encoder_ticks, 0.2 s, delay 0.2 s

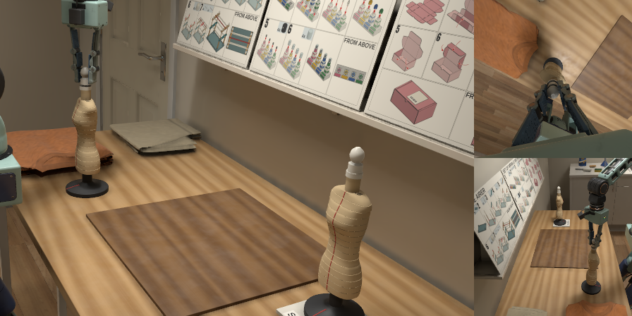R joints -18 5 22 112 -2 63 -5, 337 244 315, 0 0 -100, 71 -70 0, 24. Torso joints 394. Base. Camera -115 -1189 634, 51 79 -33, 85 -52 7
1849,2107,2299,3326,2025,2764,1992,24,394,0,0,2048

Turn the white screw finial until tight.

1820,2105,2266,3326,2032,2766,2556,19,394,0,0,2048
